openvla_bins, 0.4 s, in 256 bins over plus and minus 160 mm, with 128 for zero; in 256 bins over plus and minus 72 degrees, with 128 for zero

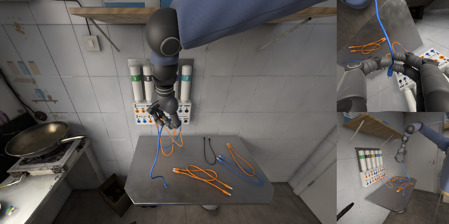R -14 50 547, -1 68 74, -75 -49 45, 0, tips 0 -13 159, 15 8 160, -15 9 160. Base. Head 7 31. Camera 773, 0 -86 -51

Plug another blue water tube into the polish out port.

80 129 173 125 113 120 0 128 128 128 128 128 128 128 128 128 128 128 128 128 128
